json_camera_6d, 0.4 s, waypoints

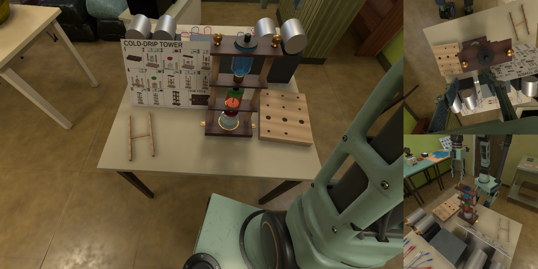R 186 -314 409, 1 39 92, -100 -4 2, 66. Base. Camera 696, 0 -51 -86
{"arm": {"position": [0.186, -0.314, 0.409], "rotation": [-0.046, 0.920, -0.390, -0.999, -0.040, 0.024], "gripper": 0.066}, "base": [0.000, 0.000, 0.000]}

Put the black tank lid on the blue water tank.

{"arm": {"position": [0.210, -0.323, 0.405], "rotation": [-0.047, 0.920, -0.389, -0.999, -0.039, 0.027], "gripper": 0.070}, "base": [0.000, 0.000, 0.000]}
